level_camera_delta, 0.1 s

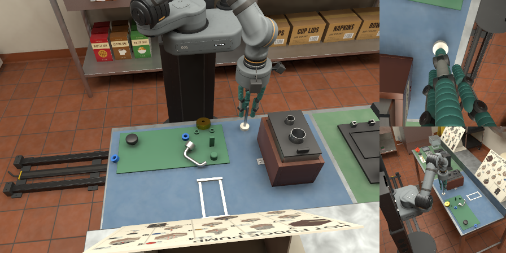R 169 702 683, 0 100 1, -85 0 53, 28. Base. Camera 1571, -3 75 66, 100 3 0

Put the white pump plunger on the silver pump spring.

R500500500500500500472 B500500500
